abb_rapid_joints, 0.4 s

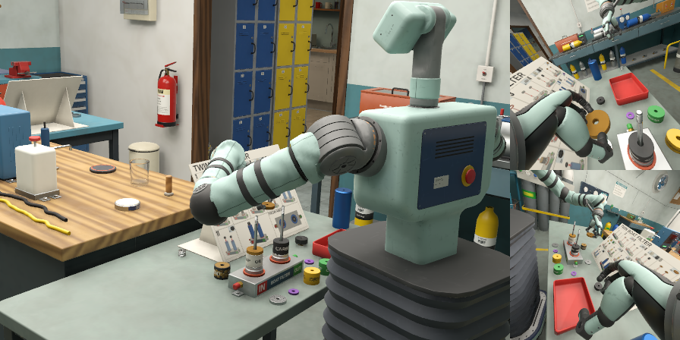R joints 26 68 -18 104 138 -93 3, 380 -273 229, -37 21 -91, 50 87 0, 36, tips 13 6 94, 13 73 95, 5 37 62. L joints 43 44 -39 99 110 -79 18, 429 86 175, -36 -22 -91, -53 85 0, 24, tips 14 -14 91, 14 -64 91, 5 -37 54. Torso joints 325. Base. Camera -837 1138 722, 76 -60 -26, -61 -79 4
T_ROB_R: MoveAbsJ [25.8,68.2,-18.3,104.3,138.5,-92.8,3.0], vmax, fine, tool0;
T_ROB_R: g_MoveTo 36.0;
T_ROB_R: Set_thumb [12.9,6.2,94.2];
T_ROB_R: Set_index [12.7,72.7,94.9];
T_ROB_R: Set_middle [5.2,37.0,62.0];
T_ROB_L: MoveAbsJ [43.0,43.6,-39.1,99.2,109.8,-79.4,17.8], vmax, fine, tool0;
T_ROB_L: g_MoveTo 24.0;
T_ROB_L: Set_thumb [13.7,-13.9,90.8];
T_ROB_L: Set_index [13.8,-64.4,91.2];
T_ROB_L: Set_middle [5.3,-36.7,54.3];
Set_torso [324.6];
Set_base [0.0,0.0,0.0];

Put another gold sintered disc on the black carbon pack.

T_ROB_R: MoveAbsJ [25.9,68.1,-18.4,104.1,138.4,-92.8,3.0], vmax, fine, tool0;
T_ROB_R: g_MoveTo 36.3;
T_ROB_R: Set_thumb [12.8,6.0,94.5];
T_ROB_R: Set_index [12.7,72.7,94.3];
T_ROB_R: Set_middle [5.2,36.9,61.5];
T_ROB_L: MoveAbsJ [43.1,49.3,-38.1,108.1,115.2,-81.5,21.6], vmax, fine, tool0;
T_ROB_L: g_MoveTo 9.2;
T_ROB_L: Set_thumb [13.8,-23.2,88.6];
T_ROB_L: Set_index [14.8,-55.2,88.2];
T_ROB_L: Set_middle [5.3,-37.1,53.2];
